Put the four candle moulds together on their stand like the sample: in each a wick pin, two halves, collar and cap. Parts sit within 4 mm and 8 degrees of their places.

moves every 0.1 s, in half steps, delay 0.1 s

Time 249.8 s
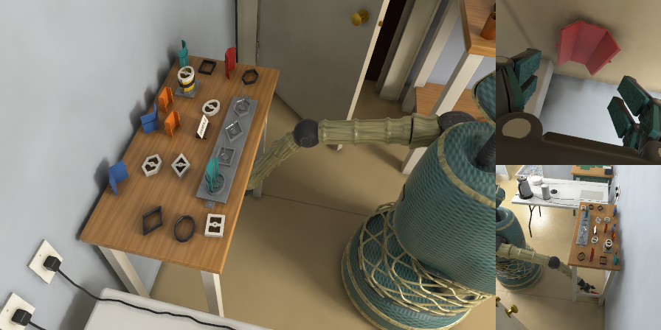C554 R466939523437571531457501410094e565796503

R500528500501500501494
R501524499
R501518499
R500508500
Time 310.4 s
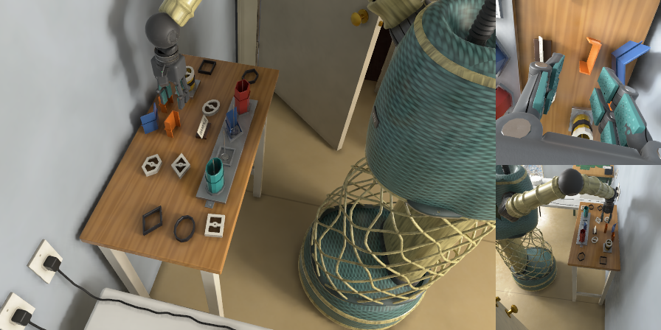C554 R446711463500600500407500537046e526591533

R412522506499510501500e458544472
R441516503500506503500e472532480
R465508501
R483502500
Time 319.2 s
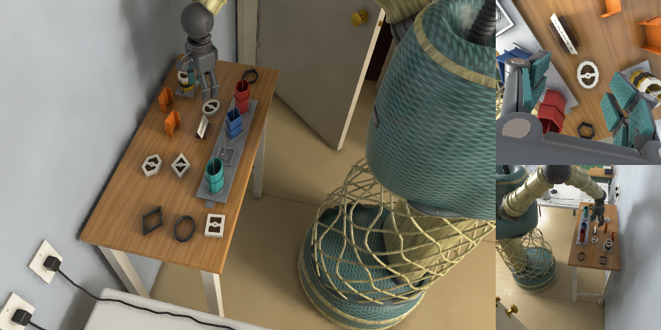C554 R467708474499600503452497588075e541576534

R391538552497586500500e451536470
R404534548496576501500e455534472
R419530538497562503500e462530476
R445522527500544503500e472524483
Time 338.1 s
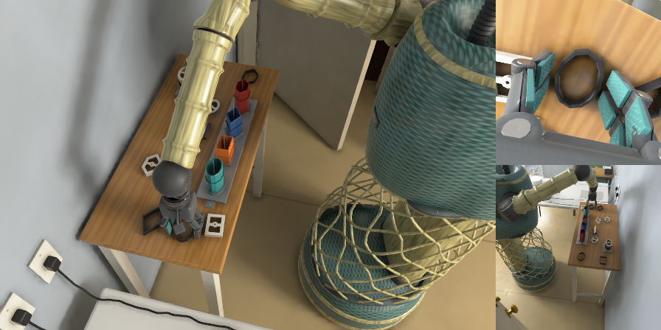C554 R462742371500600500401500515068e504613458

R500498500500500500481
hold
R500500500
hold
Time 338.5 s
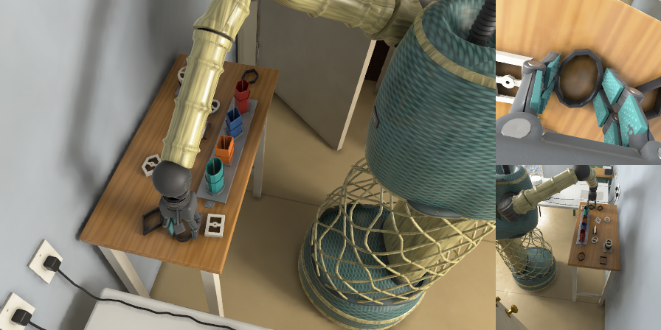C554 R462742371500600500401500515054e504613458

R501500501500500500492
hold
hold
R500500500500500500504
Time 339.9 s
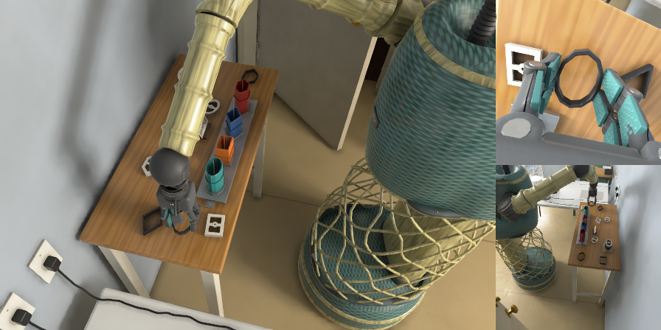C554 R462729372500600500401500515053e506607461

R527400550
R538408569501504499500
R548428588
R552454598500504497500e538442592
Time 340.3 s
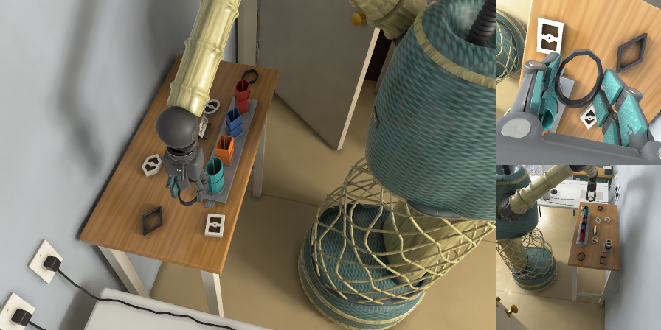C554 R469709384499600500402499517053e514591473

R551478593500506497500e532458586
R544496583e527470569
R535516564e517484545
R525528542501502499500e504498524
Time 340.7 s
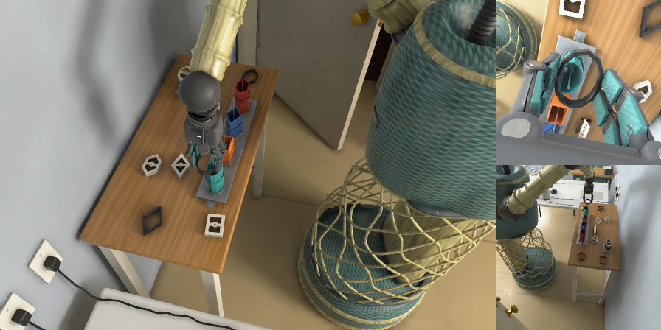C554 R479705402499600499402500520053e521580491

R513532521e496506507
R504528510e492510497
R501518501e494506494
Re499502496
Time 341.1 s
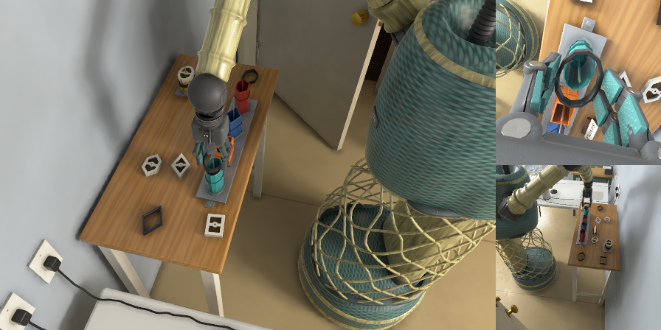C554 R481711407500600500402500521053e521581494

hold
hold
R500508500
R500518500500502500500
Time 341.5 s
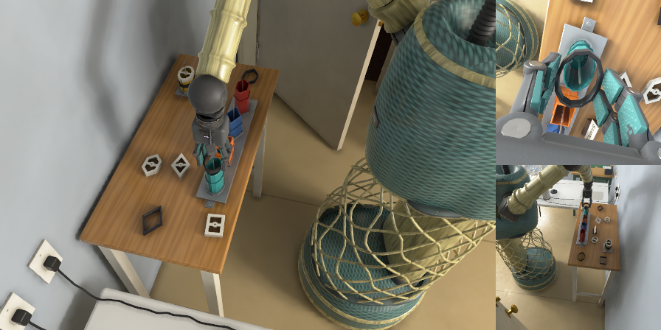C554 R481711407500600500402500521053e521581493

R500522500
R500518500
R500514500
R500514500
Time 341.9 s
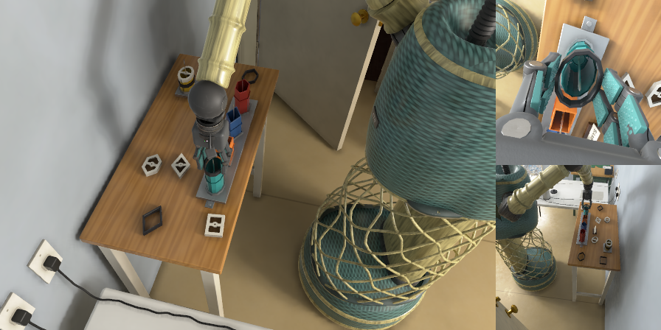C554 R481716407500600500402500522053e520582492

R500518500e492510494
R500524500e489514494
R500528500e489514492
R500526500e490512490
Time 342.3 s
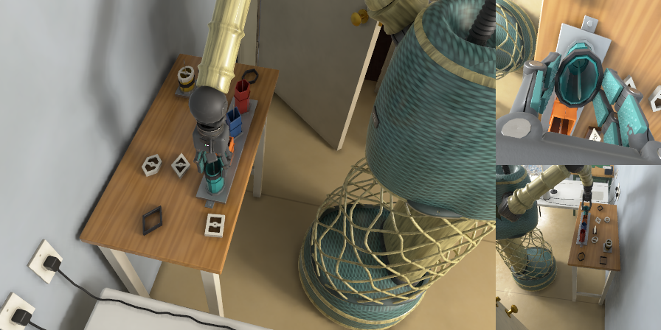C554 R481720407500600500402500521053e518584491

R500520500e493510493
R500514500e496506496
Re499502496
hold
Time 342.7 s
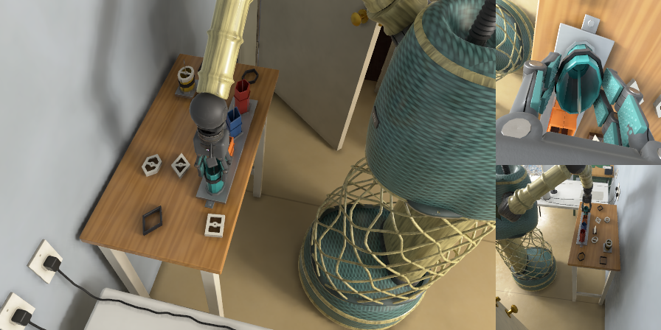C554 R481724407500600500402500522053e517587489

R501500499
hold
R501500499500500500513
hold
R500500500
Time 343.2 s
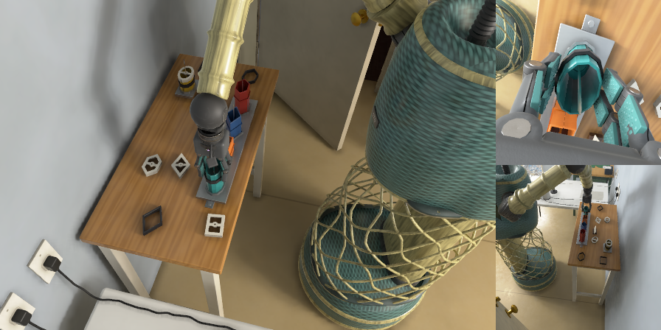C554 R481724407500600500402500522058e517586489

hold
hold
hold
R500490500
R500476500
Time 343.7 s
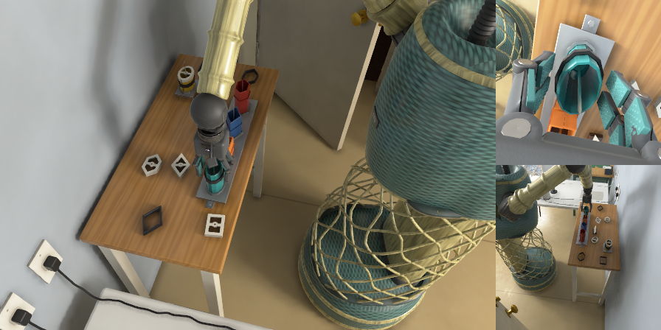C554 R481724407500600500402500522066e517586489

R501452499e516482516
R501436499e521476524
R494432497e520476520
R486440492e516482510
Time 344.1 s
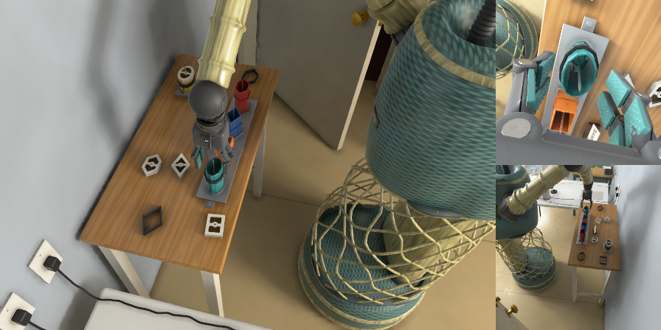C554 R481713407500600500402500522066e520583492

R470460479500504500500e501498496
R456480467500506500509e487514479
R438494455500506500500e475528460
R424506446500508500500e466540446
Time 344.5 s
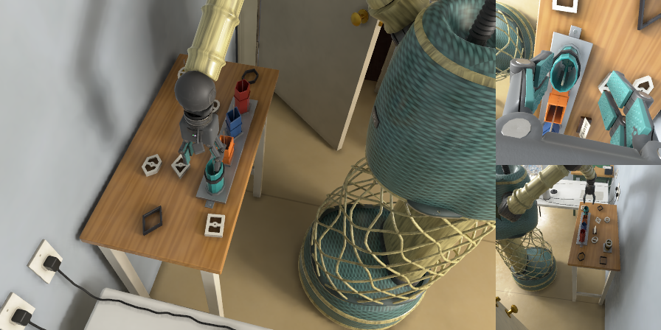C554 R474706402500600500403500524075e521581492

R414524439500508500500e459554436
R411544436500508500500e455568429
R411568436500508503500e452582424
R415582441500510503500
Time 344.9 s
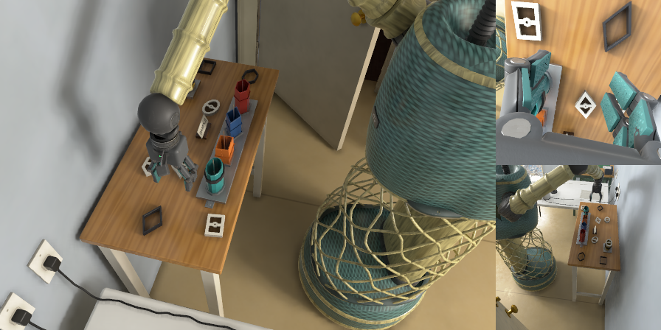C554 R455712389501600500405501530075e512593479

R428584450499508501500
R443576460499506501500
R462556473
R477534483
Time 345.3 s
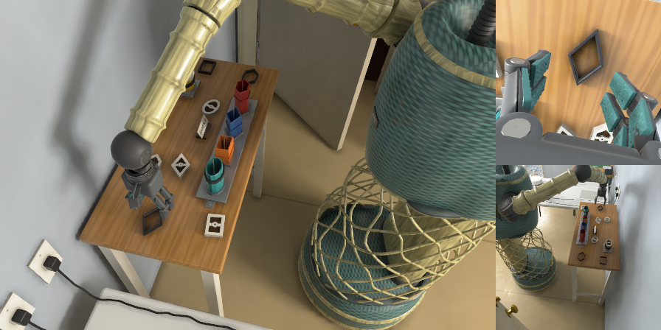C554 R441729379502600500406501535075e503612465

R490514493
R497504500500502503500
hold
hold
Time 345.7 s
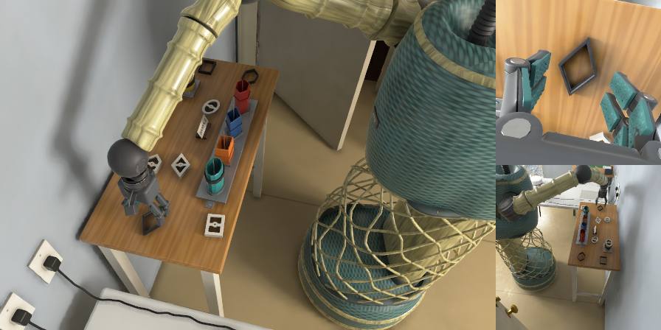C554 R439732378500600500407500536075e502616461

R500516500
R501534501e492522500
R501540501500502500500e490526501
R500534500500502500494
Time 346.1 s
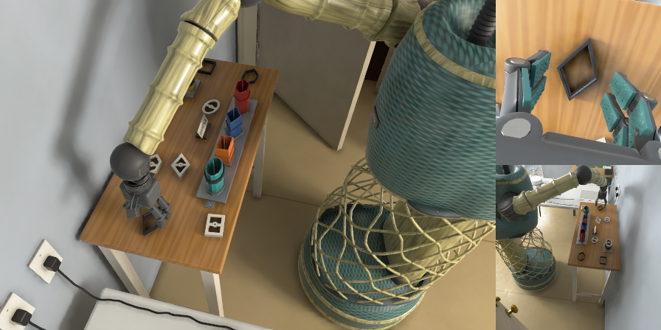C554 R439737378500600500407500536075e501618461

R500524500
R501518499
R500510500
hold
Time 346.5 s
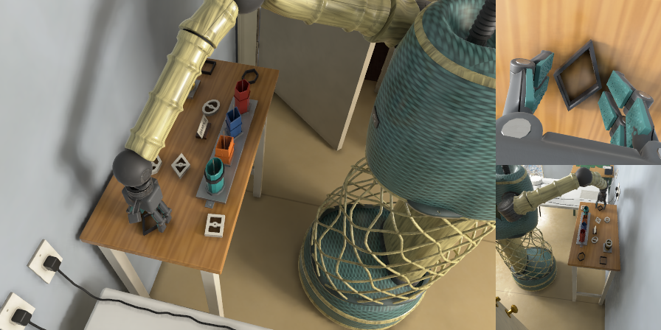C554 R439742378500600500407500537069e500622460

hold
R500500500499500501479
R500500500
R500500500500500500500
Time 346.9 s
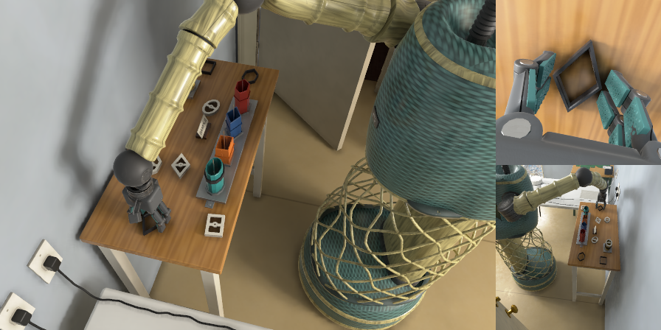C554 R439742378500600500407500537056e500622460

hold
hold
R500500500500500500492
hold
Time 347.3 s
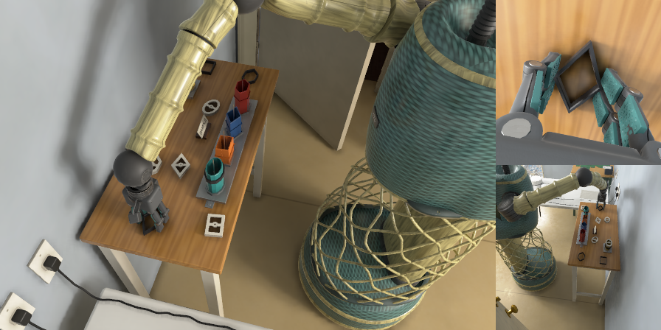C554 R439742378500600500407500537053e500622460

hold
R503490503
R506480506
R511462517
R521448530500498500500
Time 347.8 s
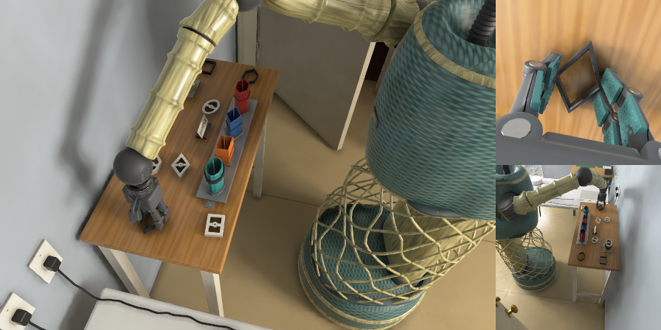C554 R439740378500600500407500537053e501620461

R531428548500496500500
R544420564e527424572
R552416578501496499500e532420586
R558418586500494497500
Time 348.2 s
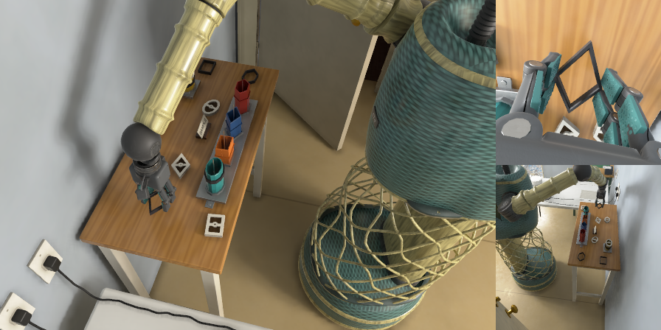C554 R446726388499600500406499535053e505606472

R559420591500494497500
R562428591501496499500
R561446589501496499500e548444591
R561464589503494497500e545460591
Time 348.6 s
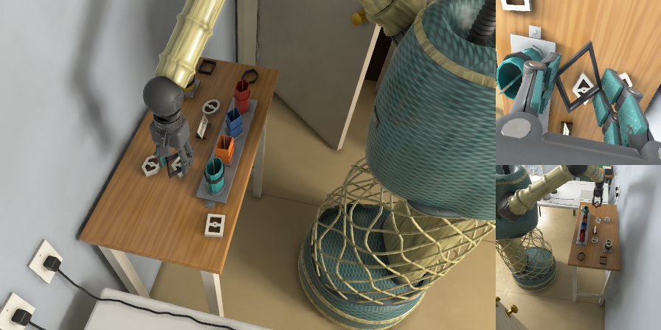C554 R458710407499600499405499532053e516588491

R559482591501494496500e544468586
R561492592500494497500e542472582
R561498592501494499500e542476582
R559500591e547480581
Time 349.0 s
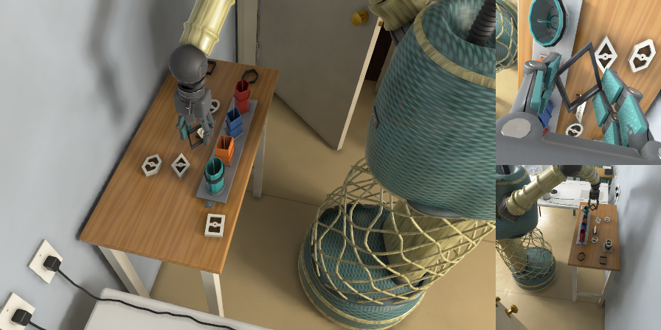C554 R472705426500600499404500528053e525580510

R559502591501496499500e549484581
R561500589501494499500e551488579
R555498581501494499500e548490574
R548500571501496499500e544494564
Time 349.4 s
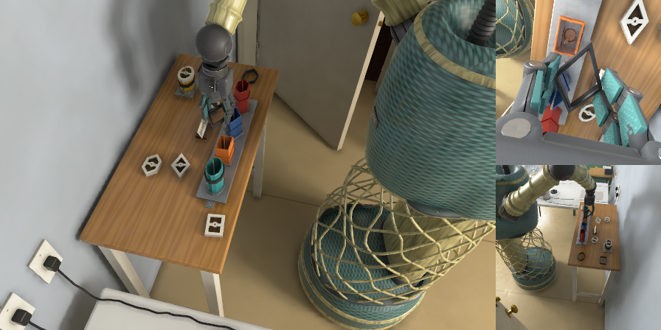C554 R485705445499600499403500524053e536576528

R535506555e534498548
R525514540501498499500e520502531
R514528523e500508511
R507540510e483512497
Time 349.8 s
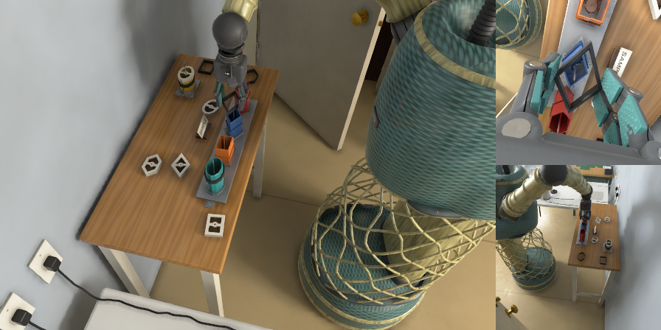C554 R493706457500600499402500522053e544576539

R503538503
R500528500
R500514500
hold
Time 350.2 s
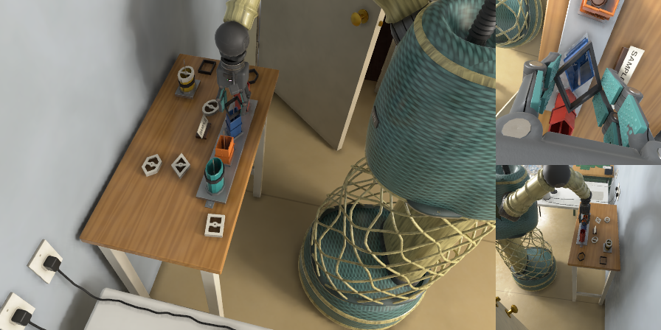C554 R494713459500600500402500521053e540578538

hold
hold
R500508500500502500500
R500518500
R500522500499502501500
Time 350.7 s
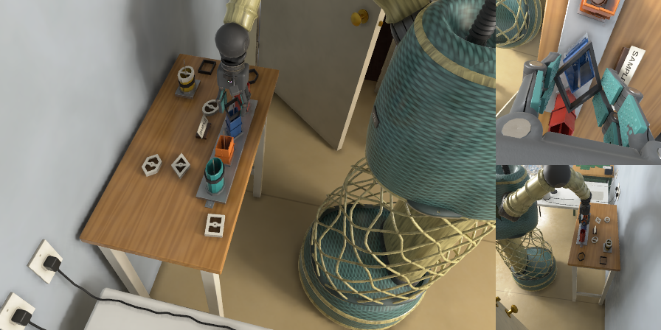C554 R494714459500600500402500522053e540578537

R501518499
R501514499501502501500
R501514499
R500518500500500500500
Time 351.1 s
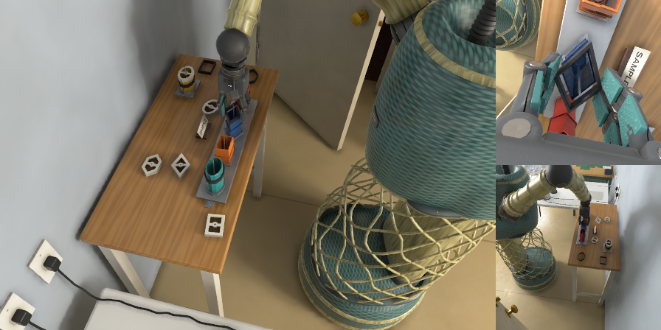C554 R494719459499600500403499523053e538579535

R500524500e486516500
R500528500
R500526500
R501520499
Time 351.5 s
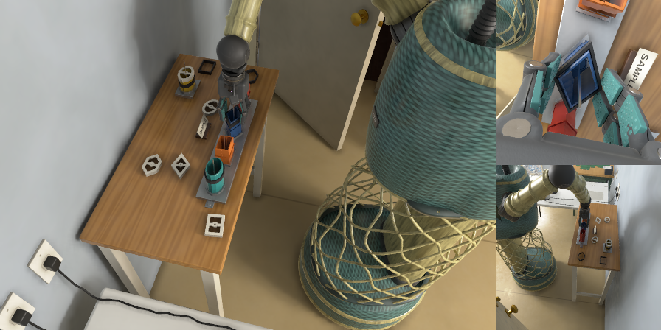C554 R494724459500600500403500523053e535581534

R501512499
R500506500
hold
hold
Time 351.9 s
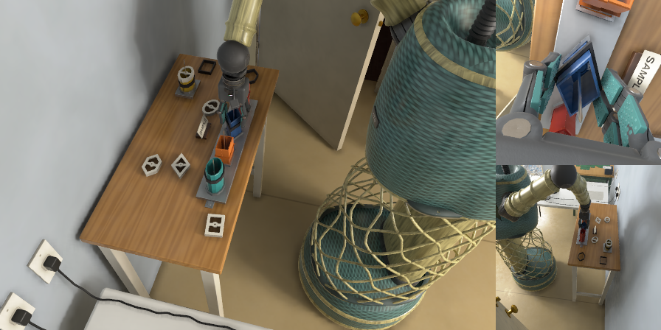C554 R494727459499600500403500523053e533582532

hold
R501500499500500500513
hold
hold
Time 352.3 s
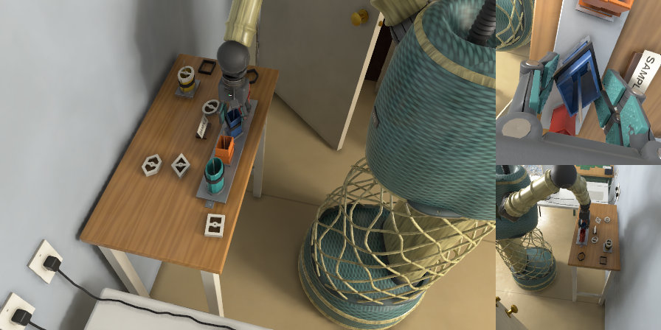C554 R494727459499600500403500523066e533582532

hold
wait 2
R499488499
R500472500
R503450508
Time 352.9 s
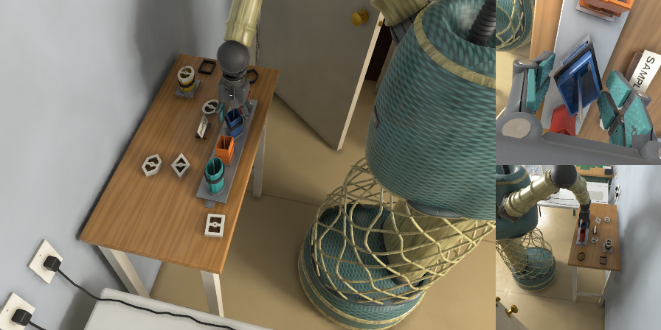C554 R494726459499600500403500523066e533582533

R506436520e547480541
R508440540500502500500e555486558
R511456562500504500507e558494567
R513476586501506499500e562502576
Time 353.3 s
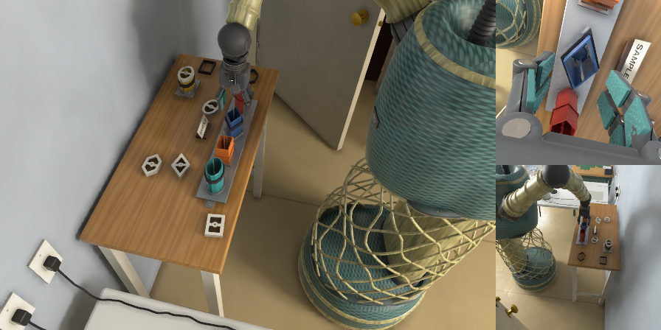C554 R495714463499600499403499524066e543578541

R518492603501506499500e566512583
R523500613501506499500e575518589
R521500617500506500500e581522589
R521504617501508499500e582526585
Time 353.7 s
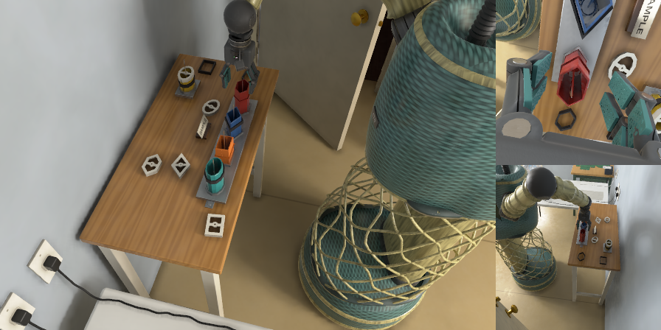C554 R499711484500600499404500528073e558580559

R521514617503508500500e579532579
R523536616503506500500e568540571
R521556612503506500500e554546562
R518572598503506500500e531548548
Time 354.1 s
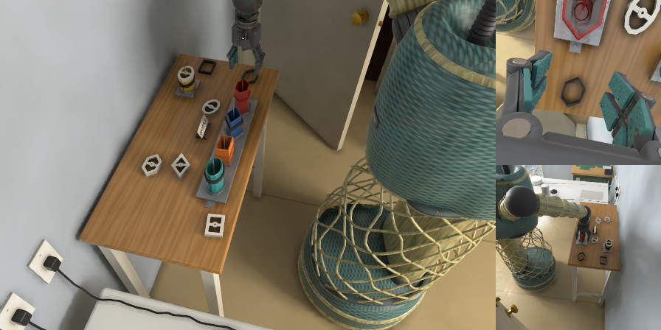C554 R503715509499600499405500533073e575588577

R514576579e514542534
R508560554501504499500e503530520
R506536531e499518510
R503516514e497506503
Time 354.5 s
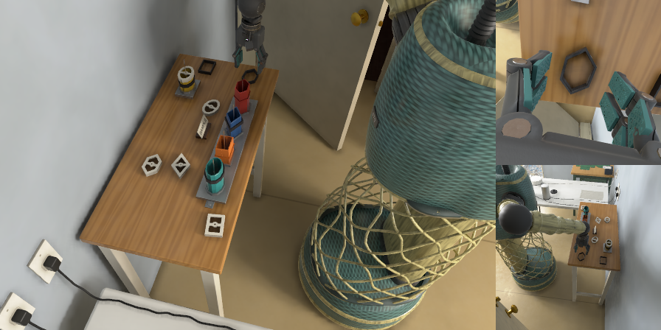C554 R507730526500600499407500536073e580598586

Re496500499
hold
hold
R499518499
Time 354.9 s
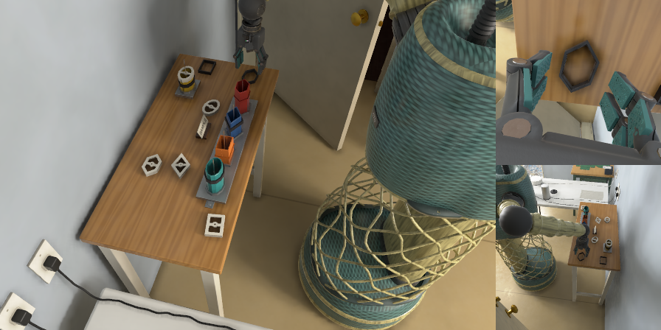C554 R507732528500600499407500536073e580598587

R500536497e473512496
R500540497e472516497
R500534497501498501494e477514497
R501526499
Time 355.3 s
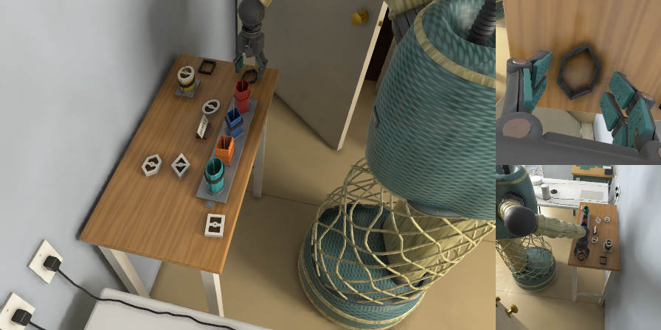C554 R507738528500600500407500536073e576600586

R500518497500500500500
R500510497
hold
hold
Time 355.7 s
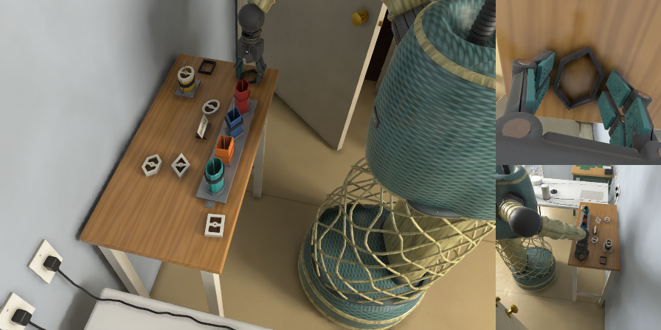C554 R507742528500600500407500536067e573602586

R500498500500500500479
hold
hold
hold
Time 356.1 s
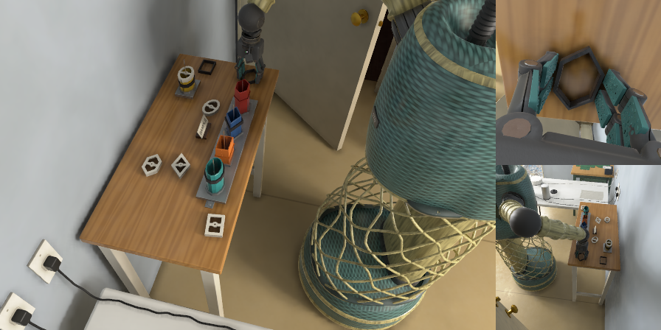C554 R507742528500600500407500536051e573602586

hold
R501500499500500500492
hold
hold
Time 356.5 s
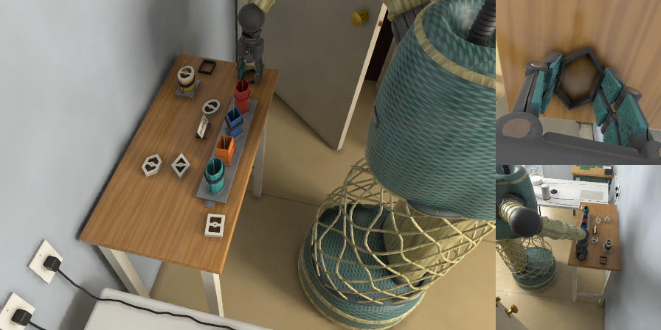C554 R507742528500600500407500536051e573602586

hold
R500486500
R500466500
R501436496e540478506
R500410489e551470503
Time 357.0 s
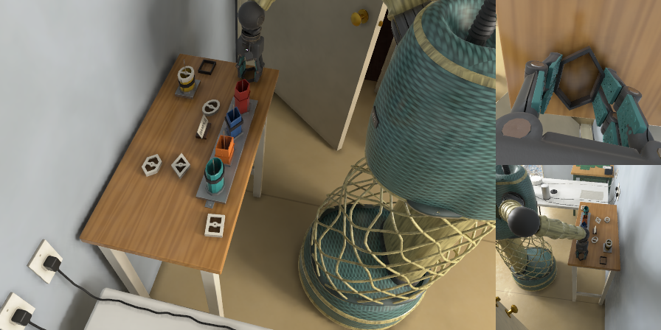C554 R507739528500600500407500536051e575600586

R496394473500496500500e544458490
R492388452501494499500e525450477
R486396421501492499500e494444460
R483414395500490500500e468444445
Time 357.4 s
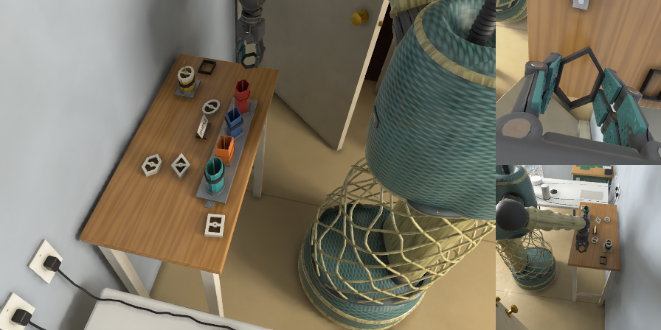C554 R506718523500600500406500534051e584592584

R482444380500488500500e441450432
R482472377499488499500e424460426
R483496393499488499500e424472432
R486508415497490500500e435484443
